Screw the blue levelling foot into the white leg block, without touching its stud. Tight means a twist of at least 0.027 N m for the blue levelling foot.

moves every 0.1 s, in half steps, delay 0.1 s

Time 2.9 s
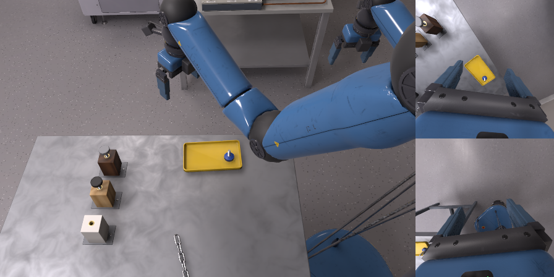C553 R603694467494599515600505508094e637650385 L476666418491599512572498570094e527636351

hold
hold
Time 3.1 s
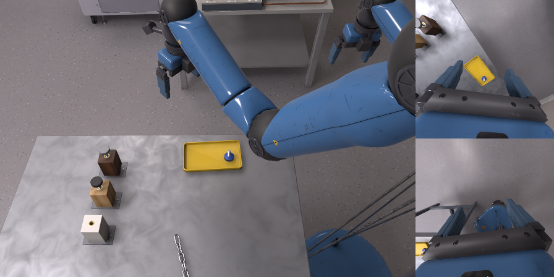C553 R603694467494599515600505508094e637650385 L477665418491599512572498569094e526636351

hold
hold
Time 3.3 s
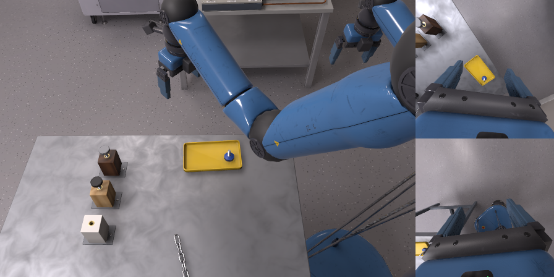C553 R603693467494599516600505508094e637650385 L477665418491599512572498569094e527636351

hold
R473504480503490501496 L500500500504458495500
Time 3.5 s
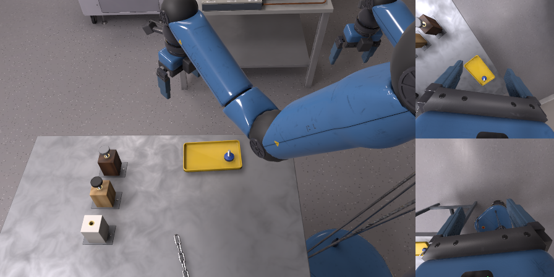C553 R603694467494599516600505508094e637650385 L477665418491599512572498569094e527636351

R446508456506480503490 L500500500508416489500
R429510441507474505500 L501498497509402488500
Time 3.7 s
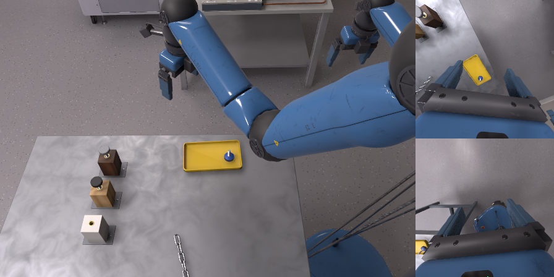C553 R597695463492598517599506515091e638650382 L477666419491599512547494588094e526636351

R418512433507470505486 L501498497508402489500
R412514432507468505500 L502500499508402489500
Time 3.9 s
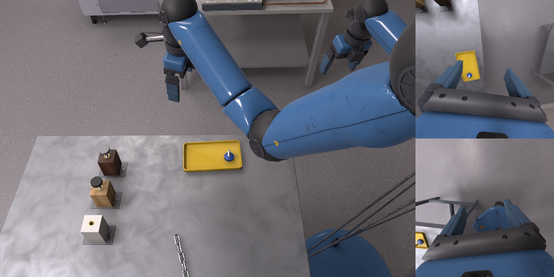C553 R588696455488597519596507526077e640650379 L477665418491599512511489599094e527636351

R412514432507468505494 L498500501509400488500
R412514432508468507500 L498500501509400488500
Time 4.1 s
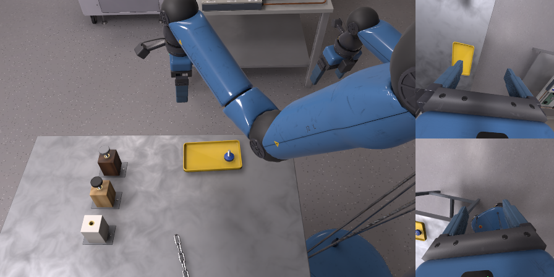C553 R579697448484597520592507538071e642650378 L477665418491599512473486595094e527636351

R414514431508466507493 L500500500508402489500
R413514429508466507500 L502498499508402489500
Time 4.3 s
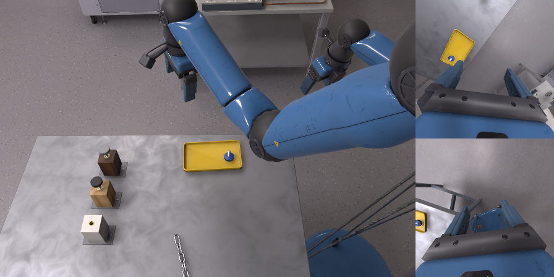C553 R569699440480596521586507550064e643650377 L477665418491599512440485578094e527636351

R412512430508468507494 L502498499509400488500
R412512430508468507500 L500498500509400488500
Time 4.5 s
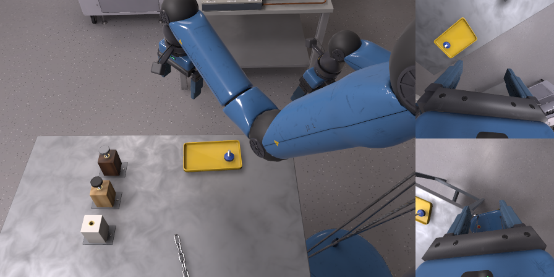C553 R562700434476595522581507558059e643650378 L477665418491599511420486558094e527636351

R412512430507468505494 L500500500509402488500
R412514430507468505500 L500500500509402488500
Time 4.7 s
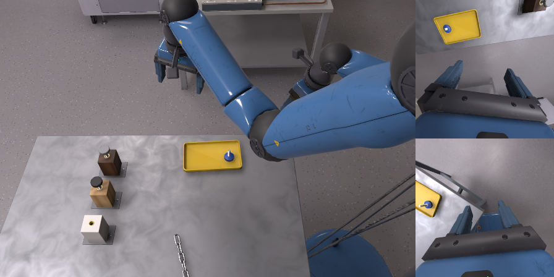C553 R550702425471593522572506570052e641650380 L477665418491599512402489514094e527636351

R410514431508468507494 L500500500509402488500
R412512430508466507500 L500500500509402488500
